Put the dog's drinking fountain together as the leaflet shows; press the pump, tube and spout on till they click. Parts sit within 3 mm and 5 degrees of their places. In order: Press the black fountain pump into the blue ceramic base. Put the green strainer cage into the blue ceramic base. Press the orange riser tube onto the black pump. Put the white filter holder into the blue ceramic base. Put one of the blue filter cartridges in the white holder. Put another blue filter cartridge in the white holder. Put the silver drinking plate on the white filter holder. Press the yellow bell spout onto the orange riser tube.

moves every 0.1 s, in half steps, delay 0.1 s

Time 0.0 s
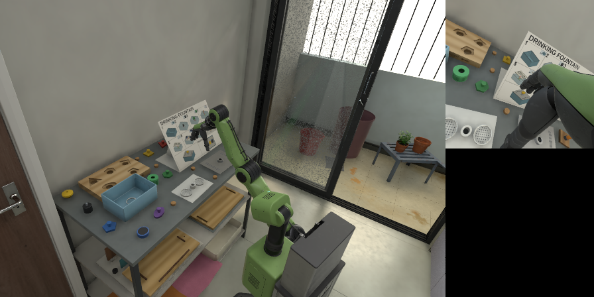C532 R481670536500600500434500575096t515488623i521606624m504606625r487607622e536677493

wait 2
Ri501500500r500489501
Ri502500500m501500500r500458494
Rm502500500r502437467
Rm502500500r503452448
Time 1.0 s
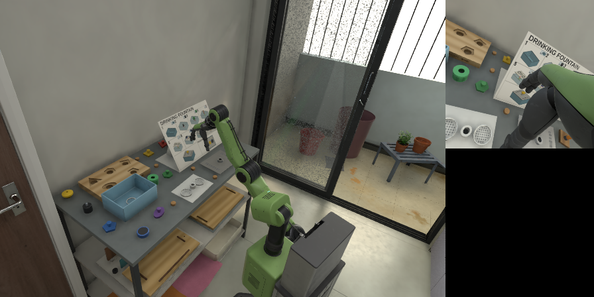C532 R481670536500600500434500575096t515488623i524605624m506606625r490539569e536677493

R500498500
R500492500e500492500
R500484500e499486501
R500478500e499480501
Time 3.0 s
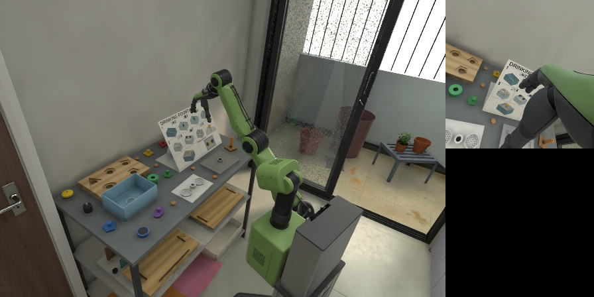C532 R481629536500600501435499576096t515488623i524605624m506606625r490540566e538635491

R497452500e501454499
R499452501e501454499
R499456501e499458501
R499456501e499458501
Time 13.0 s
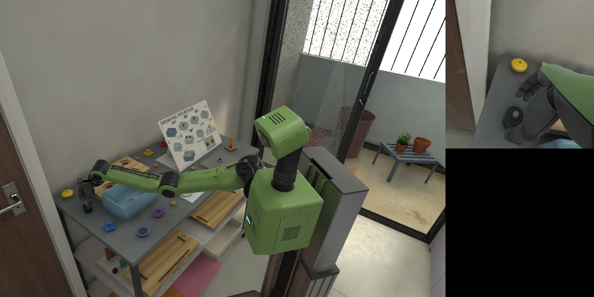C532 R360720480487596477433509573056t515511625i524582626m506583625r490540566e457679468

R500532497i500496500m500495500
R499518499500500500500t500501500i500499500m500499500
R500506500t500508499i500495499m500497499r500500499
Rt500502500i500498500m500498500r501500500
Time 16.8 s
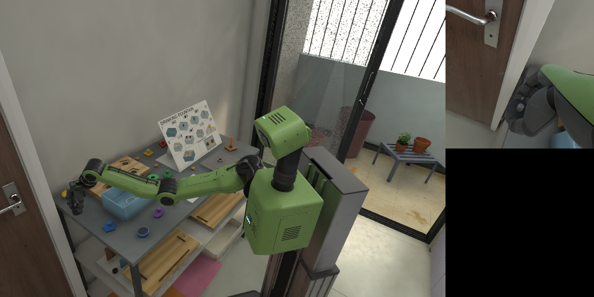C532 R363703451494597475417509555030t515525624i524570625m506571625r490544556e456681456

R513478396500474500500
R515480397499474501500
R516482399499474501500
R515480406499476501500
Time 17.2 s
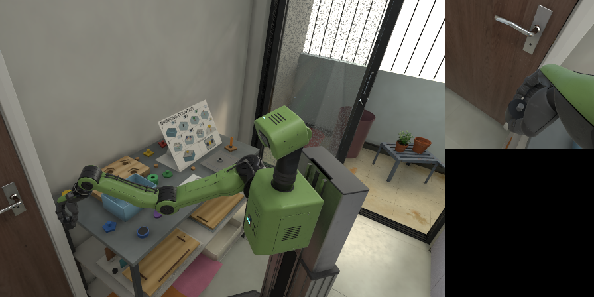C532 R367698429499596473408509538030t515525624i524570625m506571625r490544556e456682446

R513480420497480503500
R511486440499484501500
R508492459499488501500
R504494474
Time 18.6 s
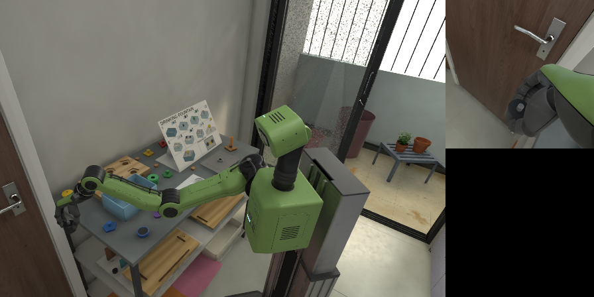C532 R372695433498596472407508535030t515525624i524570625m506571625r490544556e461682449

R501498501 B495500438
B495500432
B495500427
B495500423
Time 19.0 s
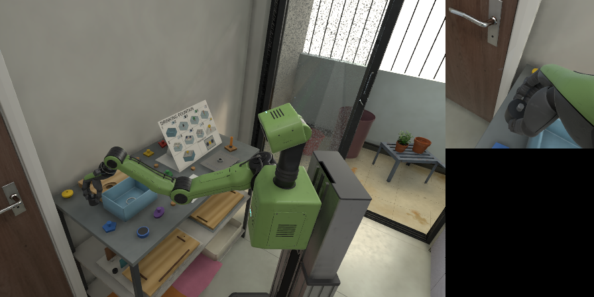C532 R382695472492596474416508553030t515525624i524570625m506571625r490544556e472682469

B495500422
B494500424
B494500427
B495500431
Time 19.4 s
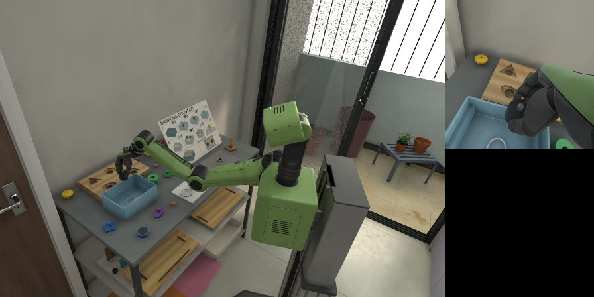C532 R399695508487596476428508569030t515525624i524570625m506571625r490544556e484682484

Rt503527491i498485496m500487495 B496500437
B496500445
B497500455
B497500466
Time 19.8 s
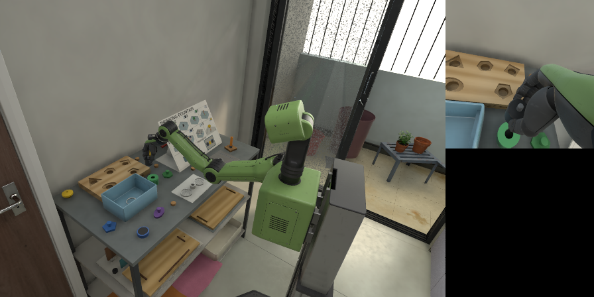C532 R423695538482596479443508582030t515525624i524570625m506570625r490544556e504682500

R499500499 B498500478
B499500490
R497500497
hold
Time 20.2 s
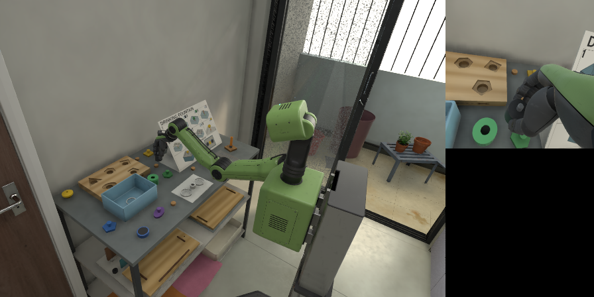C532 R428695544481596479447508584030t515525624i524570625m506570625r490544556e508682502

hold
R501498501
hold
hold
R492496488500496500500
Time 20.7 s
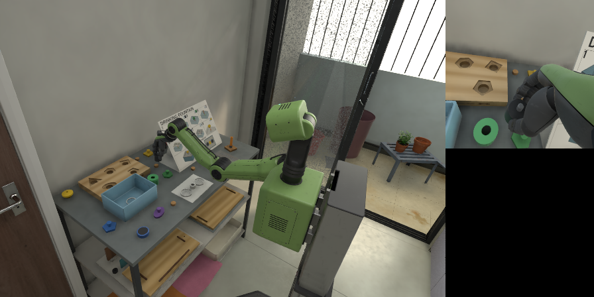C532 R428695543481596479446508584030t515525624i524570625m506570625r490544556e508682502

R483494474500492500500
R473492459500486500500
R463490445501482501500
R456492430501478501500
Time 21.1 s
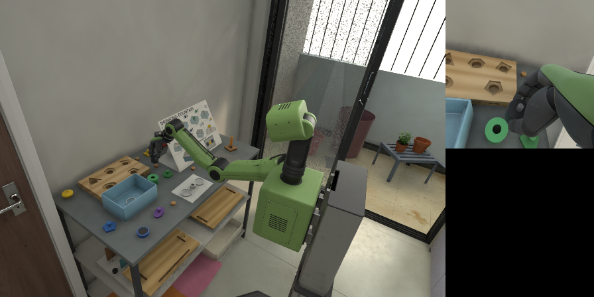C532 R423693535483596478438507578030t515525624i524570625m506570625r490544556e505680498

R454496420500476500500
R452504413500474500500
R453514412500474500500
R456528414500474500500
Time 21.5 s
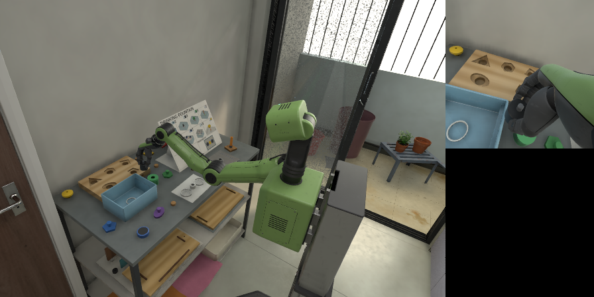C532 R414694519487596476426507567030t515525624i524570625m506570625r490544556e501679491

R459538420501476499500
R467552427501478499500
R471560436500480500500
R478562450500486500500
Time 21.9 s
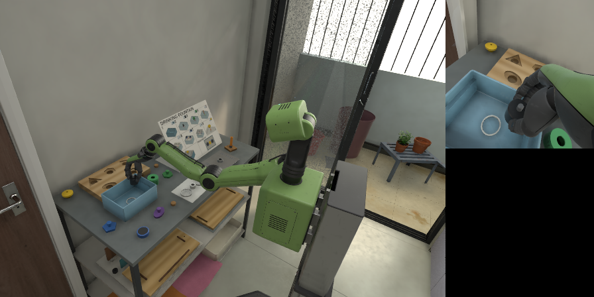C532 R406705501493596474414508551030t515525624i524570625m506570625r490544556e497680480

R486552465501490501500
R493538478501492501500
R497526486
R498514493500498500500
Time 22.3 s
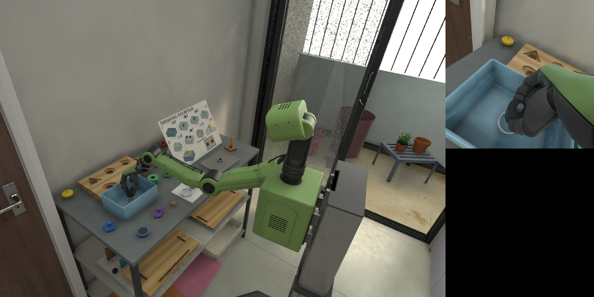C532 R404715495494597475412507546030t515525624i524570625m506570625r490544556e498682477

hold
hold
Rt504527491i497485495
R500498500
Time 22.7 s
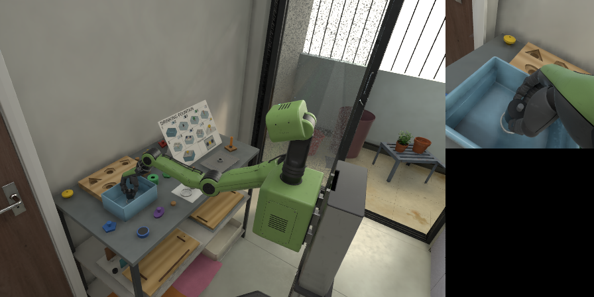C532 R404715495495597475411507546030t515525624i524570625m506570625r490544556e498682477

hold
R500504500
R501516499
R504524498
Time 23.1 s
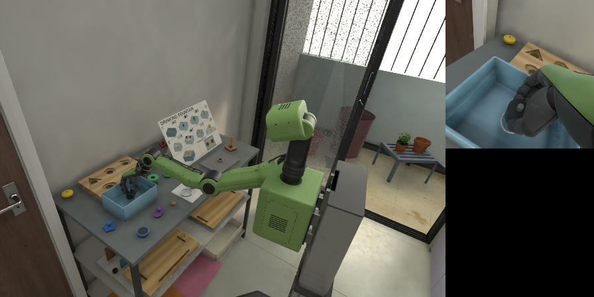C532 R404717495495597475411507546030t516525624i523570625m506570625r490544556e498682477

R501524499
R500518500
R500512500
R500508500
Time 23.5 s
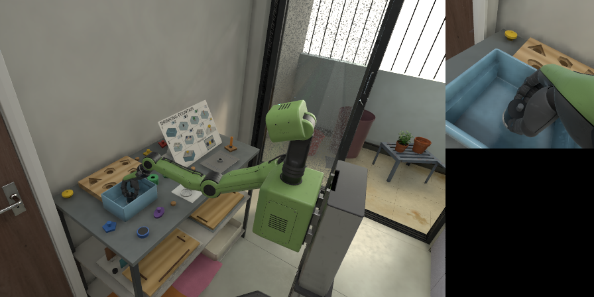C532 R404721495495597474411507546030t516525624i523570625m506570625r490544556e498684477

R500508500
R500506500t501527491
hold
hold
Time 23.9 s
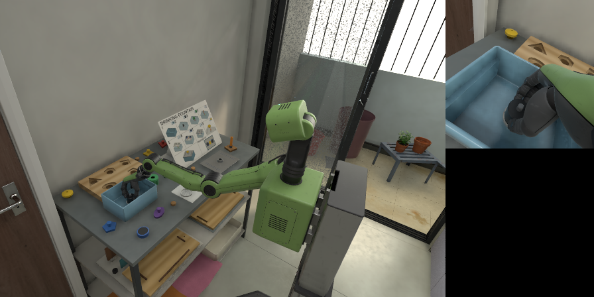C532 R404722495495597475411507546030t515525624i523570625m506570625r490544556e499684477

R500500500
hold
R501500501
hold
hold
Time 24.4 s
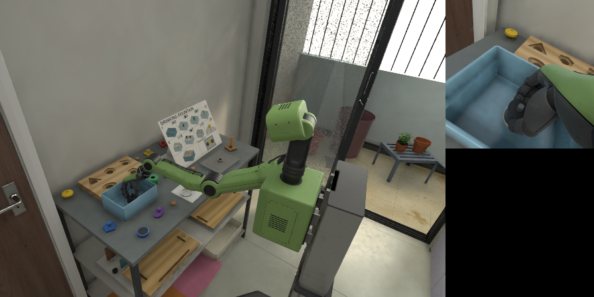C532 R404722495495597475411507546030t515525624i523570625m506570625r490544556e499684477

hold
R500502500t502529491i499484496m500486495
R500508500t502529490
R500510500t502530490
R500512500
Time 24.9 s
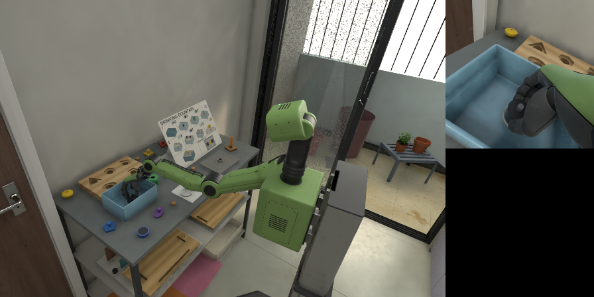C532 R404723495494597475411507546030t515525624i524569625m507570625r490544556e499684477

R500516500
R500520500
R500524500
R500526500
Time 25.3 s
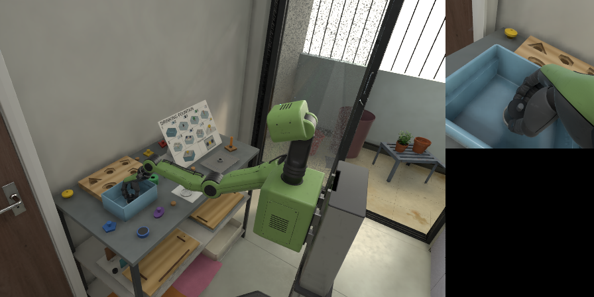C532 R404723495493597475411506546030t515525624i524569625m507570624r490544556e499684477

hold
R500526500
hold
hold
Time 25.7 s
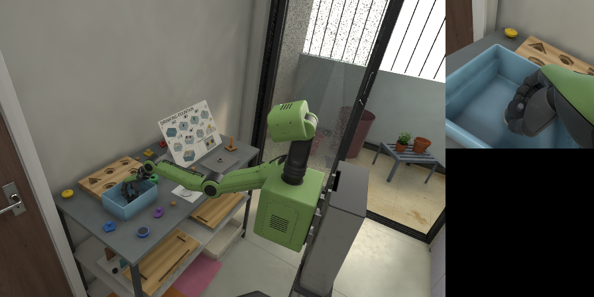C532 R404723495493597475411506546030t515525624i524569625m507570624r490544556e499684477

R500518500
R500512500
R500506500500498497500
R501502499t502523494i498488497m499490497
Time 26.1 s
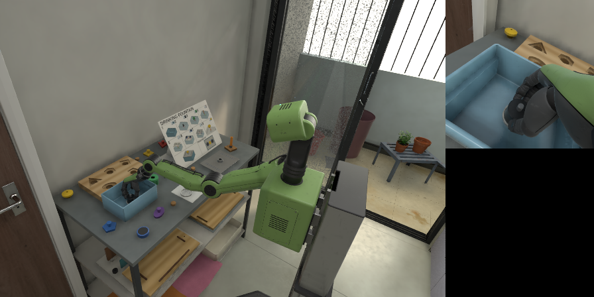C532 R404723495495597475411507546030t515525624i524569625m507570625r490544556e499684477

R501500499t501508498i499496499m500496499
Rt500499500i500501500m500501500
Rt500498500i500502500m500502500
Rt500497500i500502500m500503500
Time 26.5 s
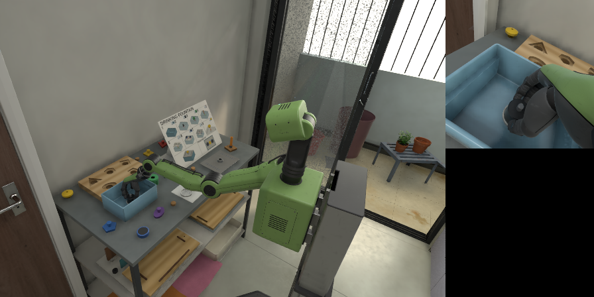C532 R404723495495597475411507545034t515523625i525572625m506572625r490544556e499684477

Rt500496500i500503500m500503500
Rt500493500i500506500m500507500r500498504
Rt500495500m500504500r500497506
Ri499502500m500501500r500497507
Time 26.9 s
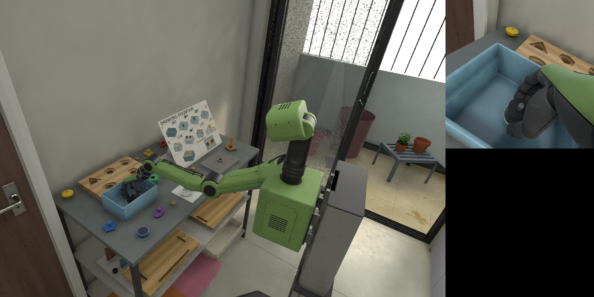C532 R404723495495597475411507545046t515517625i525577625m506578625r490541559e499684477

Rr500499506
R499498501
R499486501r500500502
R500470500t500496500i500504500m500504500r500500501
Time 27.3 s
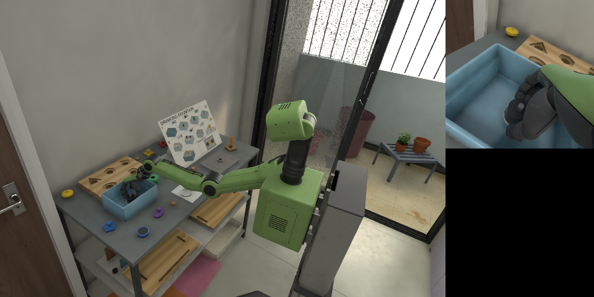C532 R404722495495597475411507545046t515516625i524577625m506577625r490540565e499684477

R501458499t500488500i500513500m500513500
R503450500500502500500t500487500i500514500m500514500
R506436505497506500500i500509500
R510426512494512500500
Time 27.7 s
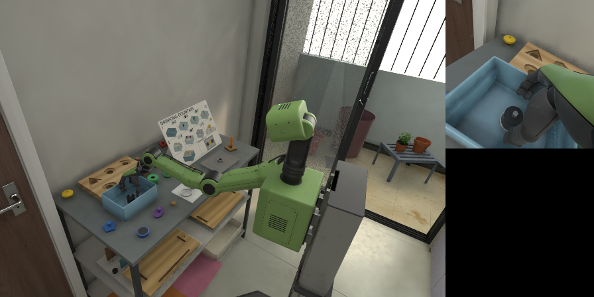C532 R405711495494596474412507547073t515503625i524591625m506591625r490540566e498682477

R521432524492520503500t500498500
R529448537489528503500
R532470551489532503500
R533488559490532505500
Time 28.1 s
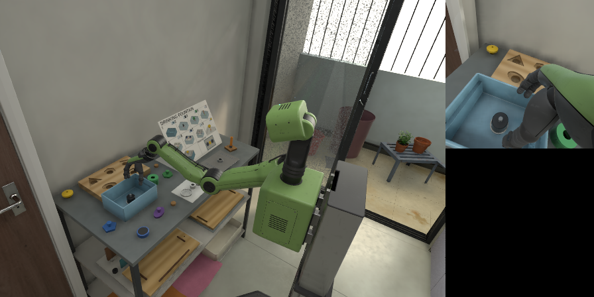C532 R409699501487594469420509560075t515501625i524592626m506592625r490540566e498682480

R535506572493532505500
R534518582497530503500
R534530585501524501500
R532538581504520501500
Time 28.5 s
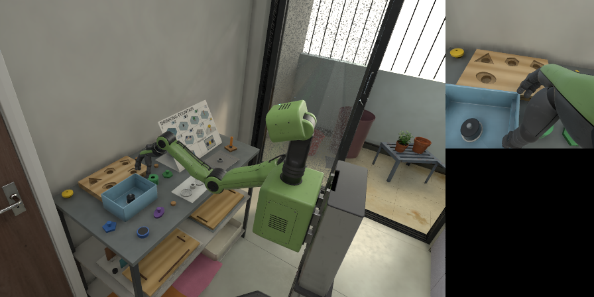C532 R415701518477592469436509576075t515501625i524592626m506592625r490540566e503686487

R529540567503516500500
R524536551501512499500
R517530535501508499500
R512520519500506500500
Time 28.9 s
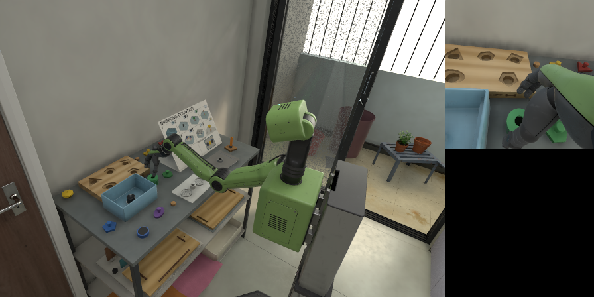C532 R421710532474593474445508583075t515501625i524592626m506592625r490540566e509691494

R508510510
hold
hold
hold
R500516500
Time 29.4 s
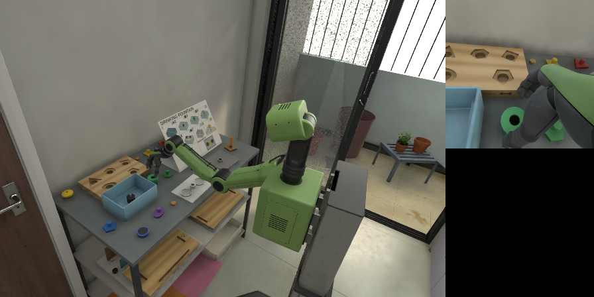C532 R422711533474593474447508584075t515501625i524592626m506592625r490540566e510692494

R501534501
R501544501
R500544500500500500500t500503500i500496500m500496500
R500540500t500504500m500495500
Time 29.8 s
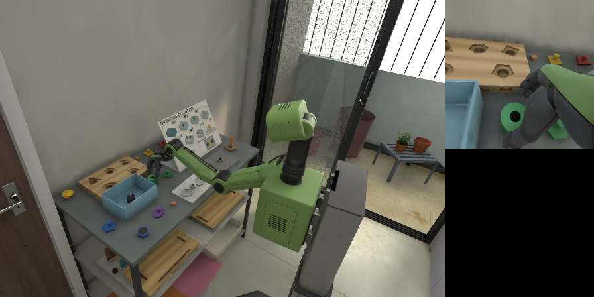C532 R422719533474593474447508584075t515501625i524592626m506592625r490540566e512695493

R499530499t500504500i500496500m500495500
R500516500t500504500i500496500m500496500
Rt500501500i500501500m500500501
Rt500506500i500497500m500497500
